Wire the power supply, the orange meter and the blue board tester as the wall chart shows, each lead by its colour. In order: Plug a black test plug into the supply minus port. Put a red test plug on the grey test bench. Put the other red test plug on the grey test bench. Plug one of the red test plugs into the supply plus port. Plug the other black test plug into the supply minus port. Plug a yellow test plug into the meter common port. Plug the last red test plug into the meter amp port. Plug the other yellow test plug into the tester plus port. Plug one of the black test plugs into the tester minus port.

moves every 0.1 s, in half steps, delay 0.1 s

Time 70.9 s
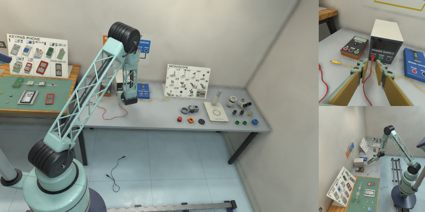C544 R469783558475560576595499532026e477616474

R523474373492482498500
R520484372490482499500
R517490371488484500500
R517498371487484501500
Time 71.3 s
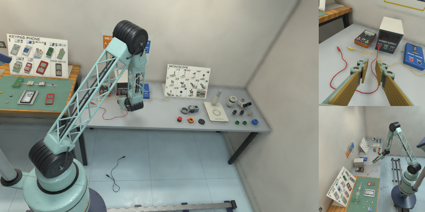C544 R474776529469564570591499542026e485607456

R516502369487484501500
R515510368485486502500
R513520371484490504500
R511538377483492507500
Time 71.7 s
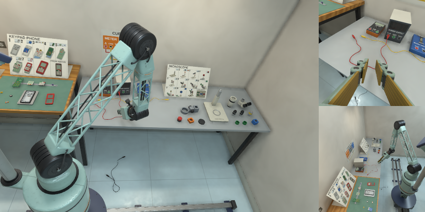C544 R477777502464569562587502549026e494602440

R512556381483494510500
R510578396483496514500
R507592407482496517500
R505606426484496516500
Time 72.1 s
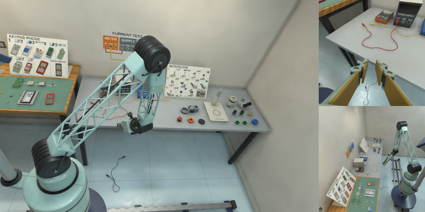C544 R480789479457571556586512550026e510609431

R502610442485494515500
R502614458489492513500
R501614469491490509500
R500616479494488506500
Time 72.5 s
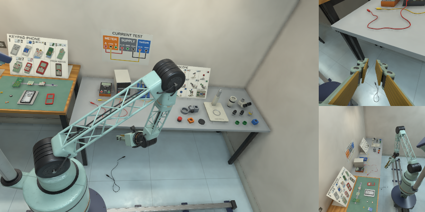C544 R481812468447569549581525553026e532632430

R498618485497486502500
R499622489500484500500
R497626495501482497500
R497630502503482496500
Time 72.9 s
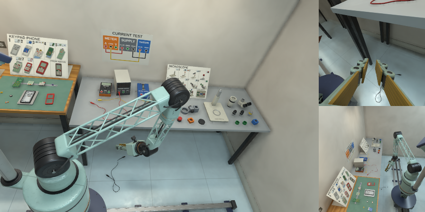C544 R480837465439567543574528561026e546660436

R495632503504482495500
R495632503506484494500
R495630503505486493500
R493630504507488492500
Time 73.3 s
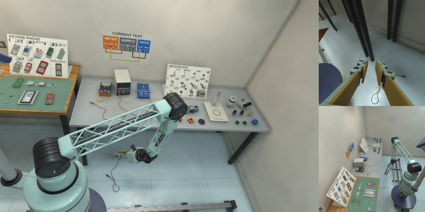C544 R479861465434565537565526571026e553690443

R493630504506490490500
R492632502506492490500
R493630504506492490500
R490630503506494490500
